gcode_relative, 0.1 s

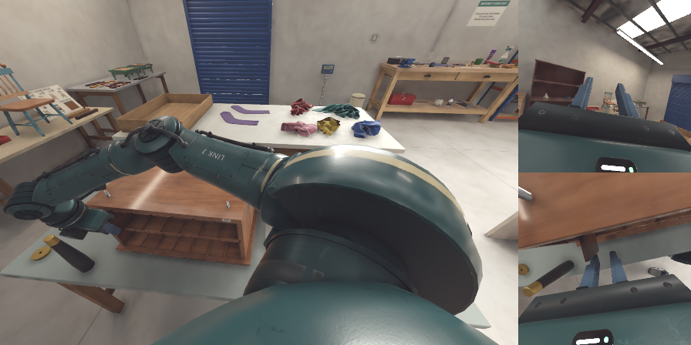R 604 -112 201, 12 -26 -96, -92 -40 0, 20. L 521 260 667, 89 -9 46, -10 -100 0, 42. Base. Head -60 39. Camera 72 -74 663, 39 -68 -63, -87 -50 0

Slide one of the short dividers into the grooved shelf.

T1 G91 G1 X2.4 Y-6.3 Z0.5
